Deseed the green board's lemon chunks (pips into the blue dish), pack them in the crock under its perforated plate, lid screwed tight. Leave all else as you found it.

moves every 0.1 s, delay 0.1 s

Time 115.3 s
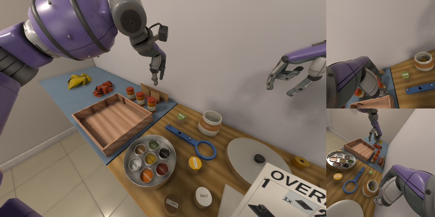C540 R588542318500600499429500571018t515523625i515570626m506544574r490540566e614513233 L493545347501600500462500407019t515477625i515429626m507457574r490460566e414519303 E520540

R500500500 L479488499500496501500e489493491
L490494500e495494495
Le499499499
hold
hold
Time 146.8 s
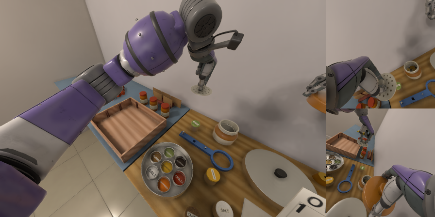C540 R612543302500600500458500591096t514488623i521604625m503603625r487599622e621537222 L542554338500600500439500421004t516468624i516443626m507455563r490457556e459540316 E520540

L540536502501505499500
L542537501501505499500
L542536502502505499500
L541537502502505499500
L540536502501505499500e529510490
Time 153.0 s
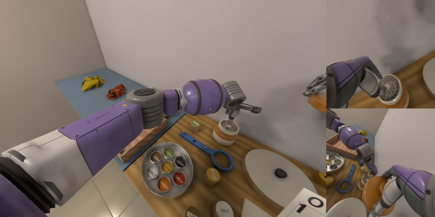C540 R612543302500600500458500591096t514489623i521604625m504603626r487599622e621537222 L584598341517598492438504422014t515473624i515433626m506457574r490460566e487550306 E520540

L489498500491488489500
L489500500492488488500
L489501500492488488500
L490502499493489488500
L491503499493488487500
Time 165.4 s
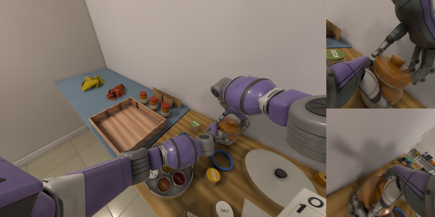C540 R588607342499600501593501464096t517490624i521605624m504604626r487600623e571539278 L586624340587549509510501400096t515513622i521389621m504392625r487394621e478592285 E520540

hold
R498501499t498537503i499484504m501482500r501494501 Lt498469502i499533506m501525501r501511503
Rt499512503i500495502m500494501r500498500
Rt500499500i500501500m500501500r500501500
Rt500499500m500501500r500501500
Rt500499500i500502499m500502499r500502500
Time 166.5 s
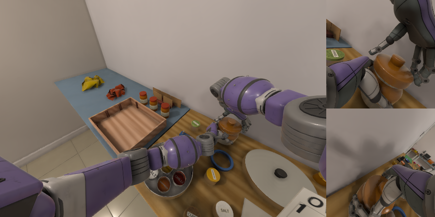C540 R587607342499600501593501464096t516479619i521615619m504614621r487612618e570539278 L586624340587549509510501401096t515513622i522389621m504392625r488394622e478592285 E520540

R500500499t499499499i500500499
Ri500497502m500501500
Rt499499499
hold
hold
R501501500i500500501
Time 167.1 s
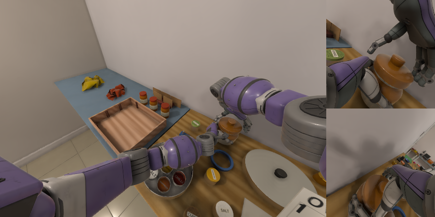C540 R587607342499600501593501464096t515479618i521615618m504616620r488616616e571539278 L586624341587549509510501401096t515513622i521389621m504392625r488394622e478592285 E520540

R502502500
hold
R501501500500498499500
R501501501500489499500
R500500501500478500500e524484491
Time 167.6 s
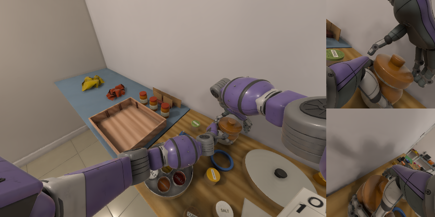C540 R588608342500600501595500470096t515479618i521615619m504616620r488616616e573539277 L586624341587549509510501401096t515513622i522390621m504392625r488394622e478592285 E520540

R499500500500465500500
R498500499500456500500
R498500499500452501500e539481477
R498500499499452501500 Lt499468502i498533506m501525502r501510502
R498500499500451500500
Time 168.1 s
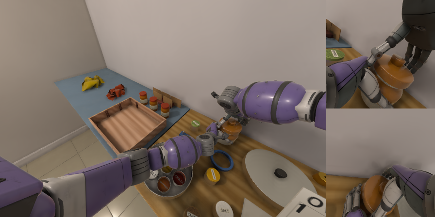C540 R587608342499600499589501545096t515478618i521615619m504616620r488616616e592529267 L586624341587549510510501401096t515513622i522389621m504392625r488394622e478592285 E520540

R498500499500451500500e530491473
R498500498500451500500
R499499499500452501500
R500500499500458501500e519507479
R501500499500463501500
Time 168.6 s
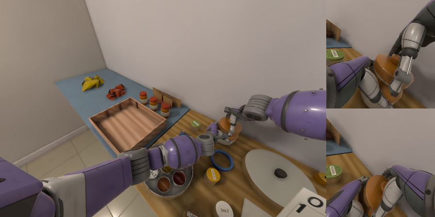C540 R586608341500600499524501597096t515478618i521615619m504616620r488616616e605527254 L586624341586549509510501401096t515513622i521389621m505391625r488394622e478592285 E520540

R500500499500467500500
R500499500501469500500
R501499500501469500500
R501500500500470500500t500501501i500496502m500498501r500499501e504530494
R501501499500471500500t500505503i500493504m500495503r500496503
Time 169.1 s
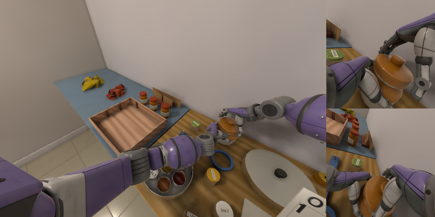C540 R586608341500600499467501594096t515478618i521614619m504615620r488616616e608535250 L586624341586549509510501401096t515513622i521389621m505391625r488394622e478592285 E520540

R501501498500473500500m500495503r500495503
R500499499500481500500t500506503i500494503m500495503r500495503
R499500500t500506503i500494503m500495503r500494503
Ri500495502m500495502
Rt500505502i501500500m500494501r500495501
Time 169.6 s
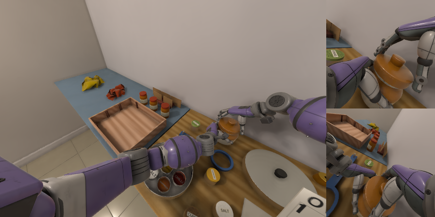C540 R586608340500600499443501582096t515486622i521606624m504607625r488608621e607542251 L586624341586549510510501401096t515513622i521389621m505391625r488394622e478592285 E520540

Rt500501500m500494500r500495500
Ri500501499m500495500r500495500
Rt500514504i499492503m500496501r499495500
R501501500500509500500t501533505i499482504m500491501
R501501500500520500500t502551503i499473505m500486502
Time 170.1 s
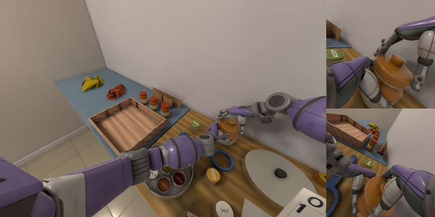C540 R586608340500600499447501585096t515487623i521604625m504604625r487601621e607541251 L586624341587549510510501401096t515513622i522389621m505391625r488394622e478592285 E520540

R500501501500527500500t502551502i499473504m500484501r500492501
R500501501500530500500t501553501i499469504m500480500r501490502
R500502501500531500500t501552501i498469504 Li498534506
R500503501500534500500e500500499
R500502501500538500500r501493501e499517500
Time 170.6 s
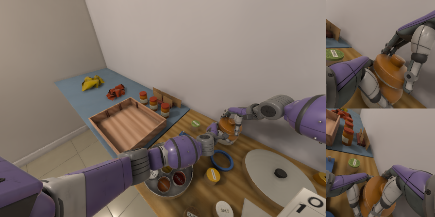C540 R586608341500600498498502600096t515489623i522603625m504604625r487600622e608534250 L586624340587549509510501400096t515513622i522390621m505391625r488394622e478592285 E520540

R501502501501542500500
R501503501501546500500
R501503501501549500500
R502502501500550499500e476506527
R502502500500550499500
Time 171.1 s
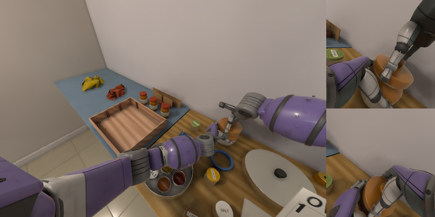C540 R587608342498600499572502569096t515489623i522603625m504604625r487600622e601540258 L586624340587549509510501400096t515513622i522390621m505391625r488394622e478592285 E520540

R501502500500551499500e466507530
R501502500500550500500
R501503499500549500500e457506530 Lt500468502i498535506m500525501
R501503498500547499500
R500502499499538499500t499552500
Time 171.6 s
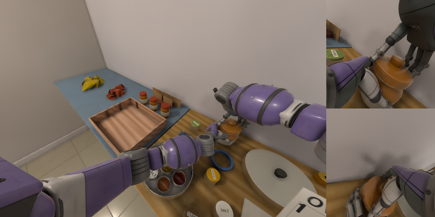C540 R588608342498600501599502488096t516489623i522603625m504604625r487600622e581543273 L586624340587549509510501400096t515513622i522390621m505392625r488394622e478592285 E520540

R499502498499527500500
R498502498500513500500
hold
hold
R500500500
Rt497552500i497471503m501480500r502492501
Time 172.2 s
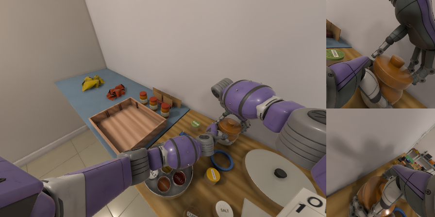C540 R588608342499600502594502465096t516489623i522603625m504604625r487600622e573545277 L586624340587549509510501400096t515513622i522390621m505392625r488394622e478592285 E520540

hold
hold
R500500500
hold
hold
hold
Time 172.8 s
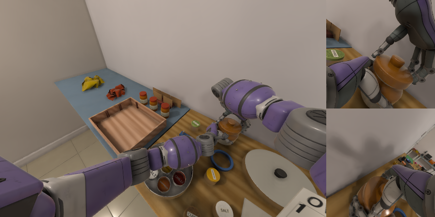C540 R588608342498600501594502465096t516489623i522602625m504604625r488600622e572545277 L586624340587549509510501401096t515513622i522389621m505392625r488394622e478592285 E520540

Rt497542503i498478504m500484501r501494501
R498501499t499516504i499492502m500494501r500498500
R498502498t500499500i500501500m500501500r500501500
R498502498m500501500r500501500
R498502499499501500500t500499499i499501500m500502500r500502500
Rt499499499i499500500m500502500r500503500
Rt499496497i499503498m500506497r500506499
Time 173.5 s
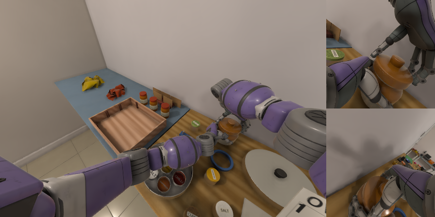C540 R588608342499600501593501464096t517486622i523606624m504606625r488602622e572545277 L586624340587549509510501401096t515513622i522389621m505391625r488394622e478592285 E520540

Rt498490494i498513492m500509495r500513495
Rt499492495i498515490r500512495
Rt502496498i498510493
Rt499501500i500501499
Rt498502501i500496503
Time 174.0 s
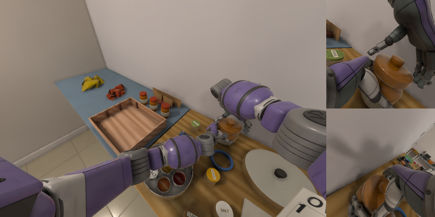C540 R588609342499600501593501464096t516478618i521619616m504615620r488616617e572545277 L586624341587549510510501401096t516513622i521389621m504391625r488394622e478592285 E520540

R501500500t498500500
R502501500500499500500t502500500
R502501501500498499500t502500500
R500501501500488499500t501500500
R499500501500476499500t499500500
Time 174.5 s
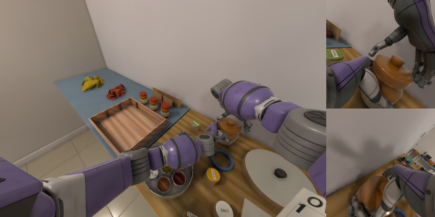C540 R588609342500600500596500471096t516479618i521615619m504615620r488616617e574545276 L586624341587549509510501401096t516513622i521389621m504392625r488394622e478592285 E520540

R499500500499462500500
R498501499499452500500e547488474
R498502498499447500500
R497502498499445500500t497501500
R498500498499444501500e538491466
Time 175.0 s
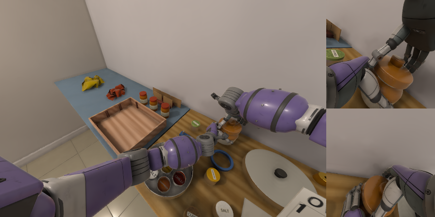C540 R588608342500600499585500553096t518479618i521615619m504615620r488616617e597540263 L586624340587549510510502401096t516513622i521389621m504391625r488394622e478592284 E520540

R498501497499445501500
R498501497500446500500
R498500498500447501500t500499500e518493478
R499500498500453501500
R501498500501460501500
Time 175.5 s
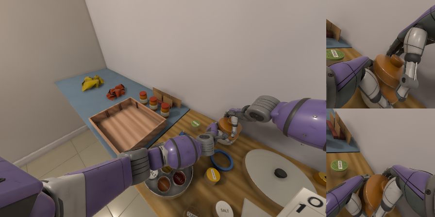C540 R586609341501600498507502600096t515479618i521615619m504615620r488616617e608537250 L586624341587549510510501401096t516513622i521389621m504392625r488394622e478592285 E520540

R501499500500465500500i500498501m500499501r500499501
R501499500500467500500t500505502i500494503m500495503r500494503
R501500499500468500500
R501500499501477501500t500504502i500495503m500494503r500494503
R500500500501489500500i500496502m500495502r500495503
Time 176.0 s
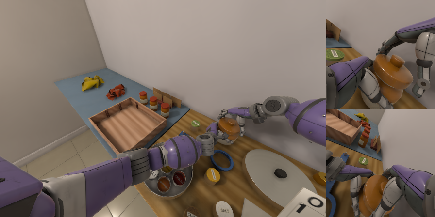C540 R587609340501600499452502588096t515483620i521610622m504610623r488610620e608543250 L586624341587549510510501401096t516513622i521389621m504392625r488394622e478592285 E520540

R499500500500497500500i500496502m500495502r500496502 Lt498468502i498536506
Rt500503502i500495502m499495501r500495501e499496502
Rt500503502r500495500
Rt500504503i500502500m500501500r500495500
Rt500504502r500495500
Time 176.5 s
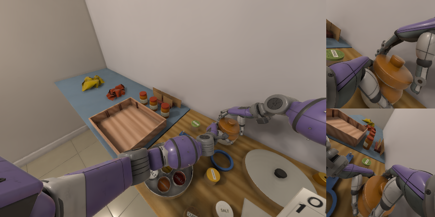C540 R587609341501600499450501587096t515485622i521606624m504606625r488602621e607542250 L586624340587549510510501401096t515513622i521389621m504392625r488394622e478592285 E520540

Rr500495500
Rt500518504i500490503m500492501r500497501
Rt501536504i500479505m500486501r500497501e499491503
Rt502549501i500473505m500482501r500495501e499485503
Rr500491501e498485505
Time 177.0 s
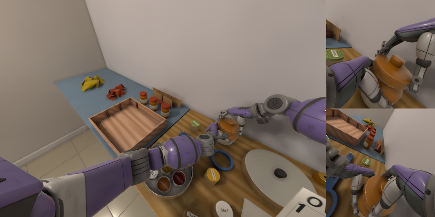C540 R587609341501600499450502587096t515490624i521605624m504605625r488601622e607539251 L586624341587549510510502401096t515513622i521389621m504391625r488394622e478592285 E520540

Rt501551501i499471505m500480500e498488504
hold
Ri499472505m501480500
hold
hold
R501502500500511500500
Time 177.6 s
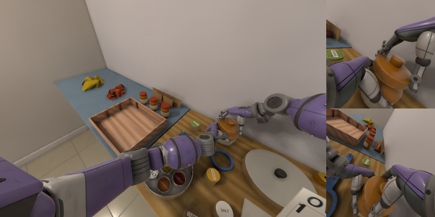C540 R587608341501600498450502587096t516489623i521605625m504604625r487600622e606536252 L586624341587549510510502401096t515513622i521389621m504391625r488394622e478592285 E520540

R500502500501521500500
R500502501501526500500
R500502501500526500500t500552501i498473504m501482500e489468510
R501502500500526500500e487472512
R501503500500527500500e490483508
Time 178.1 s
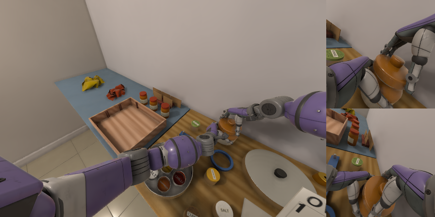C540 R587608341501600498486502599096t515488623i521604625m504604625r487600622e603523255 L586624341587549509510502401096t515513622i521390621m504391625r488394622e478592285 E520540

R501503500500530500500e496500505
R501502501501533499500e501514502
R502502502501537499500e499520505
R502502502501543499500
R502502502500546499500
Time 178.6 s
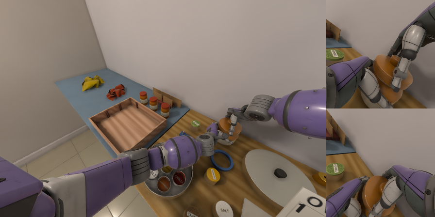C540 R587609342499600498545502589096t515488623i521604625m504604625r487600622e601527259 L586624341587549509510502400096t515513622i521390621m504392625r488394622e478592285 E520540

R502502501500547500500
R503502501501547499500i498475504r501492501e471507525
R503502500500547499500
R503502500500548499500
R503502500500548499500
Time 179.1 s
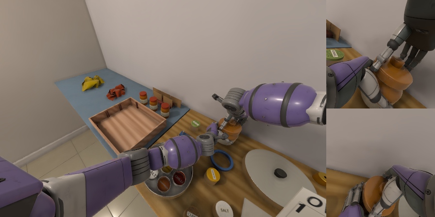C540 R588609342498600500597502526096t515488623i521604625m504604625r488600622e586532271 L586624341587549509510501401096t515513622i521390621m504392625r488394622e478592285 E520540

R502502499500542499500
R501502499499533500500
R501502499499522500500
Rt503553501i498476504
hold
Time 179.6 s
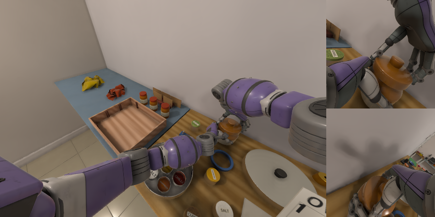C540 R588609342498600501595502468096t514488623i521604625m504604625r488600622e572540278 L586624341587549509510501400096t515513622i521390621m504392625r488394622e478592285 E520540

hold
Rt502537504i499483504m501487501r501494501
R500501499t500510503i500495502m500496501r500498500
Rt500499500i500499500m500501500r500501500
Rt500499500i499500500m500502500r500502500
Rt500500499i500501500m500503500r500503500
Rt500500499i500502499m500503499r500503500
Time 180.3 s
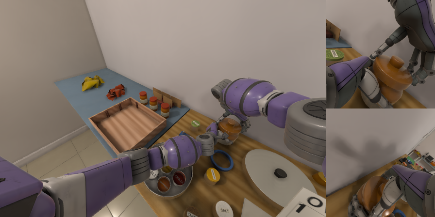C540 R589609342499600501595501468096t514484622i521605624m504605625r487601622e572540278 L586624341587549509510501401096t515513622i521389621m504391625r488394622e478592285 E520540

Rt500495497i500510495m500507496r500508498
Rt500491495i499512493m500509495r500513495
R500501500500501500500t500490494i499513491
Rt501496498i500508495
Rt501502501i501501498
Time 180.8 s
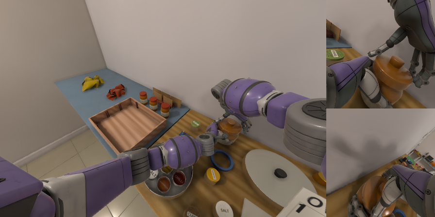C540 R589609342499600501594502467096t514475616i520616619m504615621r487614617e572540278 L586624341587549510510501401096t515513622i521389621m504391625r488394622e478592285 E520540

Rt501504502i501498501
hold
Rt500501500
hold
hold
R501501501
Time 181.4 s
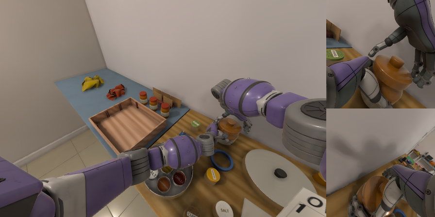C540 R588609342499600501594502467096t515479618i521615619m504615620r487615617e572540278 L586624341587549510510501401096t515513622i521389621m504391625r488394622e478592285 E520540

R501501501500499499500
R500501501500497498500
R500500501500488498500e512490496
R500500500499477499500
R499501499498464500500
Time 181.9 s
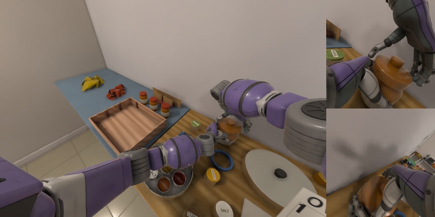C540 R589609343501600501598499478096t517478618i521615619m504615620r487615617e576537276 L586624341587549510510501401096t515513622i521389621m504391625r488394622e478592284 E520540

R498502499498455501500t497500500e540478478
R497503498498452501500t492501500
R497502498499451500500t493501500
R498501499499451500500e532488474
R498501498499451500500t497500500
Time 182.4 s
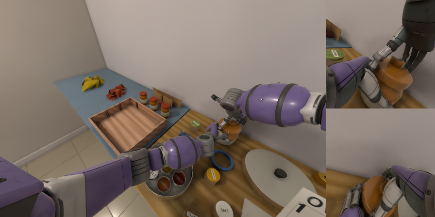C540 R588609343501600499583500556096t517480618i521615619m504615620r487615617e595528264 L586624340587549510510502401096t515513622i521389621m504391625r488394622e478592284 E520540

R498502497499451500500t497498499
R499500498499452500500e526506473
R500499499500457500500
R501500498500463501500t501500500
R501499499500465501500
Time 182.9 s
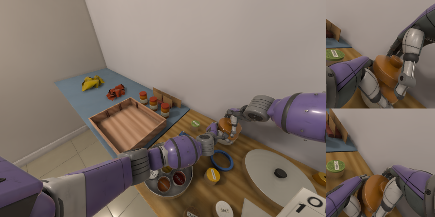C540 R587610341503600497514502599096t514478618i521615619m504615620r487615617e606530253 L586624341587549510510501401096t515513622i521389621m504392625r488394622e478592285 E520540

R500499500500468500500
R500500500500470500500
R500500499499470500500t500503502i500496502m500496502r500496502e502529496
R501500499499471500500t500504503i500495503m500494503r500495503
R502501498500475500500i500495503r500495503
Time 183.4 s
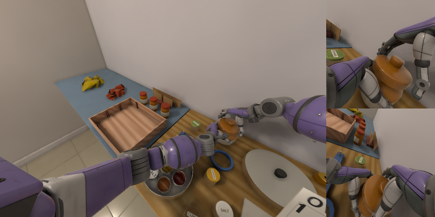C540 R587609341503600498458503591096t515480619i521613620m504614621r487614618e607540251 L586624341587549510510501401096t515513622i521389621m504392625r488394622e478592285 E520540

R500500499500484500500t500504502i500496503m500495503r500495503
Rt500506503i500495503m500496503r500495502
Ri500494503m500495502r500495502
Rt500504502i500497501m500494501r500495501
Rt500501501m500495500r500494500
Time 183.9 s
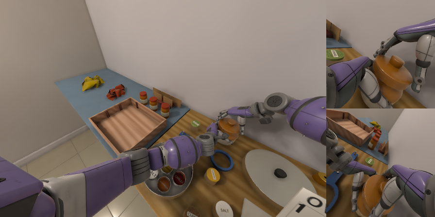C540 R587609341503600498442503581096t515486622i521608623m504606625r488606622e606543252 L586624341587549510510501401096t515513622i521389621m504392625r488394622e478592285 E520540

Rt500511503i499494502m500498500
R500501500500502500500t500529505i499484504m500493501
R500501500500509500500t501547503i499474505m500487501
R500501501500517500500t502550501i499471505m500484501
R500501502500525500500t503552501i499470505m500481501r500491501
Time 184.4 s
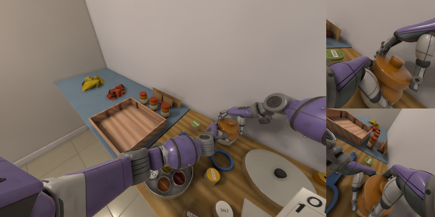C540 R587609341503600498449504586096t514490623i522605624m504605625r488601621e607541251 L586625341587549510510502401096t515513622i521389621m504391625r488394622e478592285 E520540

R500502502500531500500t503551501e502478499
R501502502501534500500
R501502501501534500500m500483500e498490504
R501502501500534500500
R501502502500534500500
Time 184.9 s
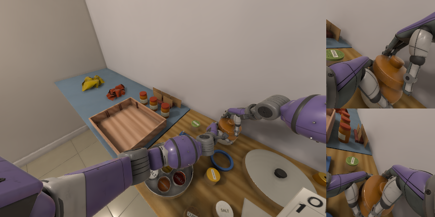C540 R587609341502600496502504600096t515488623i522605625m504604626r487599622e607533252 L586624341587549509510502401096t515513622i521389621m504391625r488394622e478592285 E520540

R501502502501533499500
R501502501501529499500
R501502501501525500500
R501502501500521500500
R501502501500519499500
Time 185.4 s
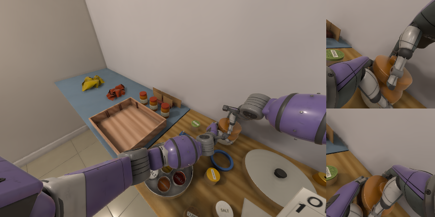C540 R587609342499600496551503586096t515488623i522604625m503603625r487598622e603534257 L586624341587549509510502401096t515513622i521389621m504391625r488394622e478592285 E520540

R501502501500518499500i498473504m501485500
R501502501500517499500e490500510
R501502501500517499500
R502502501500517499500
R502502501500517500500
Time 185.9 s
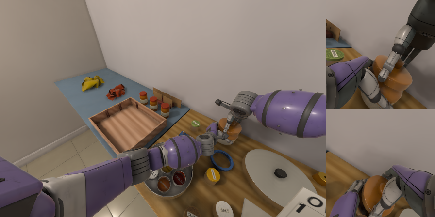C540 R587609342499600496575503566096t512487623i522603625m504603625r487599622e598535262 L586624341587549509510501400096t515513622i521389621m504391625r488394622e478591285 E520540

R502502500501518500500t508553502i497474504
R502502500500519499500t511553502i497475504r500493501
R502502500500519499500
R502502500500519500500t515553502i496475504m499484501e486502511
R503502500500518500500
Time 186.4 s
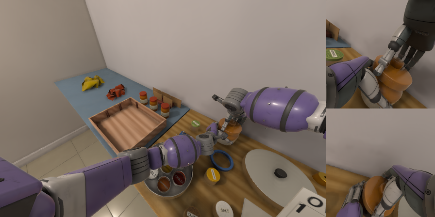C540 R588609342498600498591503542096t508488622i523603625m505603625r488600621e593536266 L586624340587549508508501400096t514513622i522390621m505391625r488394622e478591285 E520540

R502502500500514499500t518554502
R502502500500511500500t520554502 Lt502468502r500510502
R502502500499510500500
R502502500499510500500t522554501i495475503m498484500r499492501
R502502500500510500500
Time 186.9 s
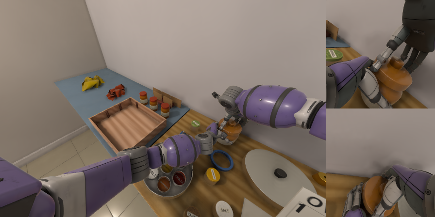C540 R588609343497600498596503528096t509488622i523603625m505603626r488600621e589537269 L586624341587549506507501400096t514513622i522390621m505391625r488394622e477591286 E520540

R502502500500510500500t523554501
R502502501500511500500
R502502501500511499500t524555501
R502502500500511499500
R500500500500499500500 L500501500500500500500
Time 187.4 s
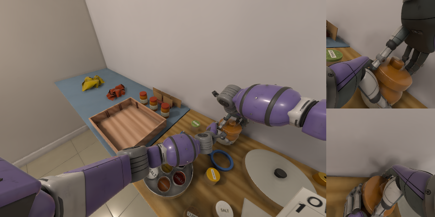C540 R588609343497600498598503519096t509488622i522602625m505603626r488600621e588538270 L586624341587549505506500400096t512512622i523390622m505392625r488394622e477591286 E520540

Rt526555500i494477503m497484500r499492501 Lt505468502
hold
hold
hold
R500500500500500500500 L500500500500500500500
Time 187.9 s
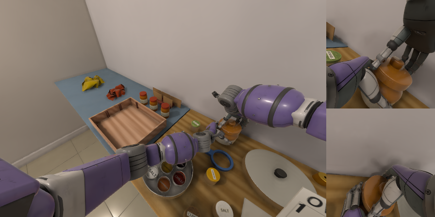C540 R588609342497600497597504526096t517489623i520604625m502603625r486598622e590538269 L586624341588548502502501400096t514512622i523390621m505392625r488394622e476590288 E520540

Rt517554500i497475504m500484501
Rt513553500
Rt508553500
Rt506550501i498475504 Lt503469503i496532506m500521502r500509502
R501501502501506499500t504524504i499488503m501492501r501497500 L501500499499495500500t501485503i498516505m500511502r500504501
R501501502501508499500t501500500i500499500m500499500r500499500 L501500498499493500500t501500500i500500501m501500500r501500500
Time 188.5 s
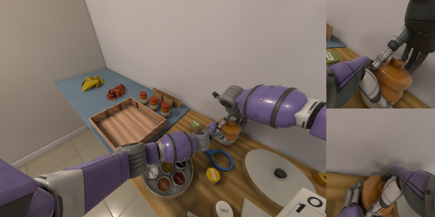C540 R588609342496600497596504528096t520489624i519605624m502603626r486598622e590538268 L586624341588548500499501400096t514513622i522389621m504391625r487394622e476590288 E520540

R501500502t503499500i500501499m500501500r500501500 L501501498499493501500t501501500i500499500m500499499r500499499
Rt505499500i499502499m499502500r500501500 Lt501502500i499501500m500499499r500499499
R500500501500503500500t504500499i499503498m499502499r500502500 Lt501501500i499502499m500498498r500498499
Rt502499499i499505498m499503499r500503500 Lt501500500i499499498m500497498r500496498
Rt502497497i500503498m500504498r500504500 Lt502505497i498492493m500492494r500491495
